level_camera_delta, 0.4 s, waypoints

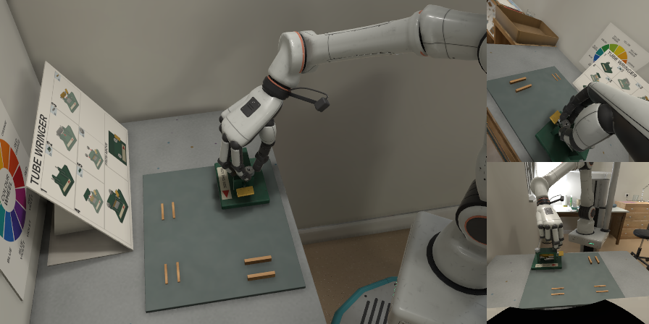R -1 820 776, 1 100 -1, -87 0 -49, 15, tips 21 49 176, 34 83 178, 9 87 178, -14 58 82, -31 59 74. Base. Camera 934, -1 72 70, 100 2 0

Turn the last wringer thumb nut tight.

R500500499501558501485t503523492i498488496m500489495r500502498l500501498 B500500500
